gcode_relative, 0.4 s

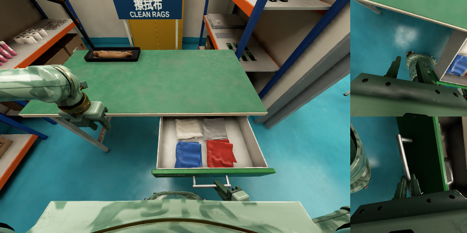R 209 -174 704, 66 32 -68, 72 0 70, 11. L 393 281 873, 1 0 -100, 2 -100 0, 41. Base. Head 0 56. Camera 178 1 1262, 56 0 -83, 0 -100 0

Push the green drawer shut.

T1 G91 G1 X35.1 Y0.3 Z0.0 A0.0 B0.0 C0.0 S0.0
